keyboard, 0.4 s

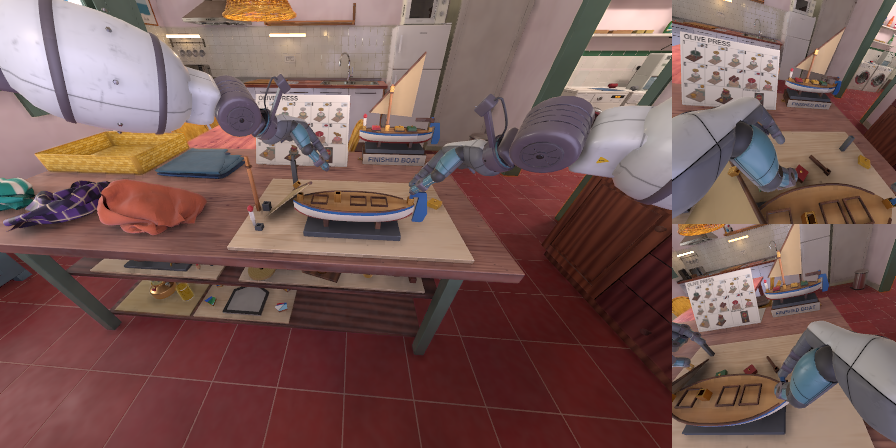R 199 258 500, -64 75 16, 30 6 95, 3, tips 21 38 153, 25 68 155, 9 56 78. L -34 232 599, 67 74 2, 2 0 -100, 31, tips 22 -22 153, 22 -93 154, 8 -54 93. Base. Camera 410, 0 61 80, 100 0 0

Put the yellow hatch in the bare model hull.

R> z10 thumb 1 0 0 index 0 6 -1 middle 0 0 10 L> x1
